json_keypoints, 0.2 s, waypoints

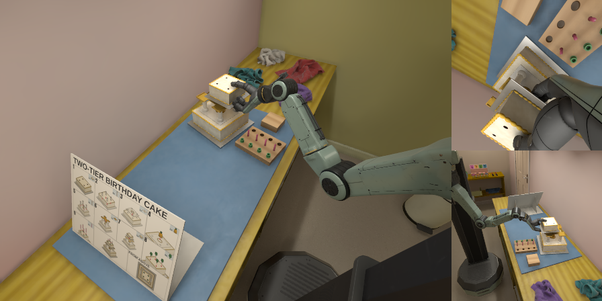R 418 659 255, 20 98 3, 0 3 -100, 56, tips 19 25 148, 30 100 150, 8 100 150, -13 52 67. Base. Camera -300 294 790, 57 32 -75, 49 -87 -1
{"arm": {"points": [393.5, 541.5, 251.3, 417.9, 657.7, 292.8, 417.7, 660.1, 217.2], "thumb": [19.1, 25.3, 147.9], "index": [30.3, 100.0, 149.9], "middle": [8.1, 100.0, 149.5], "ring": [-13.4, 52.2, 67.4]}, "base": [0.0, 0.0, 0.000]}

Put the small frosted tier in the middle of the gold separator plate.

{"arm": {"points": [389.1, 549.4, 247.2, 419.1, 664.6, 281.2, 419.0, 666.5, 220.3], "thumb": [20.5, 44.4, 143.9], "index": [29.6, 88.7, 149.1], "middle": [7.8, 86.6, 147.1], "ring": [-13.3, 52.3, 67.4]}}
